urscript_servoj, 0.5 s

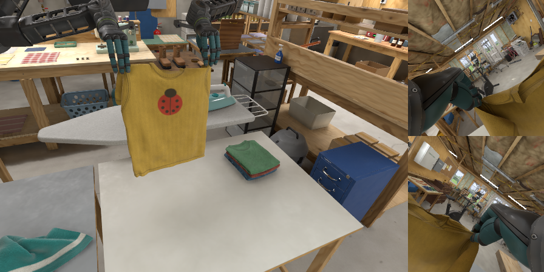R joints 48 34 -69 123 -7 -85 73, 539 -60 502, 50 -1 -87, 87 1 50, 0, tips 16 41 125, 21 51 126, 5 47 126, -12 47 122. L joints 56 65 -74 125 7 -51 76, 567 198 506, 49 -9 -87, -85 15 -50, 0, tips 15 -39 125, 22 -50 126, 3 -47 126, -13 -47 122. Torso joints 669. Base. Camera 1238 -169 740, -72 40 -57, 45 89 5
servoj([0.8292, 0.5983, -1.2071, 2.1397, -0.1215, -1.4772, 1.2704]) # right
rq_move(255) # right
set_thumb([0.016, 0.041, 0.125]) # right
set_index([0.021, 0.051, 0.126]) # right
set_middle([0.005, 0.047, 0.126]) # right
set_ring([-0.012, 0.047, 0.122]) # right
servoj([0.9809, 1.1377, -1.2883, 2.1872, 0.1163, -0.8880, 1.3286]) # left
rq_move(255) # left
set_thumb([0.015, -0.039, 0.125]) # left
set_index([0.022, -0.050, 0.126]) # left
set_middle([0.003, -0.047, 0.126]) # left
set_ring([-0.013, -0.047, 0.122]) # left
set_torso([0.669])
set_base([0.000, 0.000, 0.0000])

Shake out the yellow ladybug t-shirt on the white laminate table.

servoj([0.8205, 0.6005, -1.2070, 2.1366, -0.1285, -1.4650, 1.2794]) # right
set_thumb([0.021, 0.081, 0.101]) # right
set_index([0.018, 0.024, 0.111]) # right
set_middle([0.005, 0.034, 0.118]) # right
servoj([0.9698, 1.1354, -1.2886, 2.1848, 0.0965, -0.8862, 1.3386]) # left
set_thumb([0.021, -0.080, 0.101]) # left
set_index([0.018, -0.025, 0.112]) # left
set_middle([0.005, -0.034, 0.118]) # left
set_ring([-0.013, -0.048, 0.122]) # left
set_base([0.000, 0.000, -0.0004])
